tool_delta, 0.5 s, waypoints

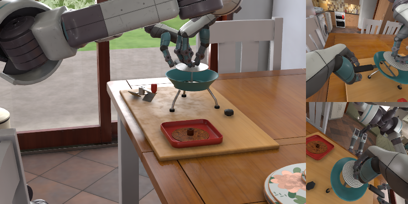R 138 452 1672, 0 100 0, -96 0 -29, 7, tips 21 45 152, 34 73 154, 9 73 153. L 97 504 1847, 14 79 -60, -97 0 -24, 30, tips 21 -33 153, 30 -83 155, 6 -83 154. Camera 1406, 0 34 94, 100 -1 0

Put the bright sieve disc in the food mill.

R500499509500500500493t504518494i497489496m499493497 L499500500500500501499t500499500i500500500m500500500
